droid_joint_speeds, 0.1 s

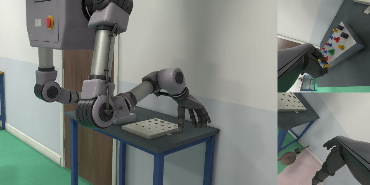R joints -25 12 134 0 -72 0, 335 -329 158, 1 -19 -98, 100 8 -1, 96, tips 15 -12 123, 26 105 124, 5 106 125, -16 106 122, -40 102 103. L joints -4 2 89 -48 -52 30, 454 403 80, -1 54 -84, -94 -29 -18, 0, tips 13 -35 124, 21 -56 126, 5 -44 66, -12 -42 59, -27 -39 54. Torso joints 614. Base. Camera -593 -1024 500, 67 72 -18, 73 -68 3

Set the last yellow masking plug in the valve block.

[0.01, 0.01, 0.00, 0.01, 0.00, 0.01, 0.00, 0.000, 0.000, 0.000, 0.000, 0.000, 0.000, 0.000, 0.000, 0.000, 0.000, 0.000, 0.000, 0.000, 0.000, 0.000, 0.30, 0.42, 0.00, 1.05, -0.65, 0.58, 1.00, 0.001, -0.011, -0.009, 0.000, 0.012, -0.007, 0.000, 0.000, -0.010, 0.000, -0.010, -0.010, 0.000, 0.000, -0.010, 0.000, 0.000, 0.000, 0.00]
